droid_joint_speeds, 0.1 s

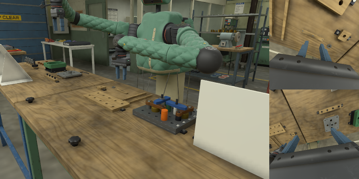R joints 106 48 -85 104 -75 104 -122, 737 -230 362, 0 0 -100, 0 -100 0, 110. L joints 74 53 -77 135 83 -97 96, 537 171 90, 0 1 -100, 25 -97 -1, 39. Torso joints 666. Base. Camera 1212 1095 382, -61 -73 -31, -77 64 1

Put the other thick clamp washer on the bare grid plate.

[0.02, 0.00, 0.01, -0.01, 0.01, 0.02, 0.00, 0.00, 0.11, -0.49, -0.19, -0.12, 0.00, 0.01, 0.54, 0.65, -0.014, 0.000, 0.000, 0.00]
